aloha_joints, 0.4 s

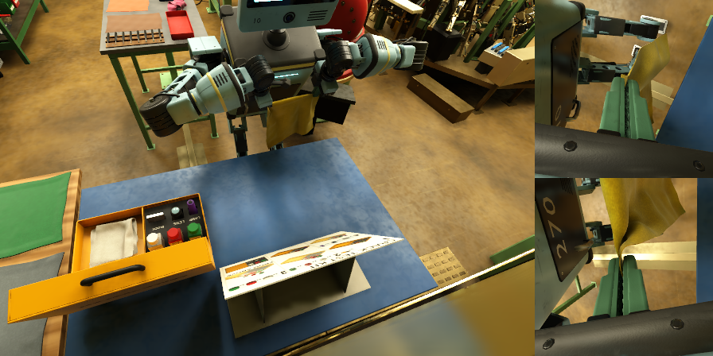R joints 124 37 -69 130 -47 91 8, 259 -96 208, -42 20 -89, 91 7 -41, 2. L joints 140 37 -83 127 141 -95 4, 259 127 219, -43 2 -90, 90 -1 -43, 2. Torso joints 381. Base. Camera 1009 -371 812, -56 24 -80, 33 94 6
[2.444, 0.648, -1.450, 2.218, 2.457, -1.650, 0.064, 0.02, 2.168, 0.650, -1.197, 2.263, -0.822, 1.584, 0.133, 0.02, 0.381, 0.000, 0.000, 0.000]

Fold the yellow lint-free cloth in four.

[2.380, 0.661, -1.525, 2.273, 2.338, -1.579, 0.041, 0.01, 2.094, 0.675, -1.277, 2.304, -0.937, 1.535, 0.091, 0.05, 0.381, 0.000, 0.000, 0.000]
